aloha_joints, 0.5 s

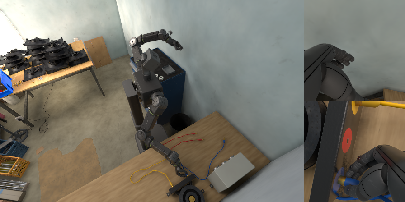R joints -40 9 68 105 34 -64 143, 90 -654 59, 70 -53 -48, -60 -9 -79, 11, tips 10 25 105, 20 47 104, 6 52 107, -8 36 47, -18 35 43. L joints -1 111 35 117 118 -58 97, 442 226 560, 20 -82 -54, -83 -43 35, 81, tips 13 10 103, 18 -89 104, 3 -89 105, -11 -90 102, -24 -88 86. Torso joints 810. Base. Camera -153 -851 1296, 16 62 -77, 94 -34 -8
[-0.015, 1.943, 0.612, 2.046, 2.060, -1.010, 1.696, 1.00, 0.013, 0.010, 0.103, 0.018, -0.089, 0.104, 0.003, -0.089, 0.105, -0.011, -0.090, 0.102, -0.024, -0.088, 0.086, -0.690, 0.160, 1.191, 1.841, 0.598, -1.123, 2.493, 0.14, 0.010, 0.025, 0.105, 0.020, 0.047, 0.104, 0.006, 0.052, 0.107, -0.008, 0.036, 0.047, -0.018, 0.035, 0.043, 0.810, 0.000, 0.000, 0.000]

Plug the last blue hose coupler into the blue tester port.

[-0.015, 1.944, 0.612, 2.046, 2.060, -1.010, 1.695, 1.00, 0.013, 0.010, 0.103, 0.018, -0.089, 0.104, 0.003, -0.089, 0.105, -0.011, -0.090, 0.102, -0.024, -0.088, 0.086, -0.815, 0.208, 1.133, 2.002, 0.471, -1.265, 2.465, 0.43, 0.012, 0.015, 0.105, 0.020, 0.062, 0.105, 0.005, 0.064, 0.105, -0.008, 0.034, 0.052, -0.018, 0.033, 0.047, 0.810, 0.000, 0.000, 0.000]
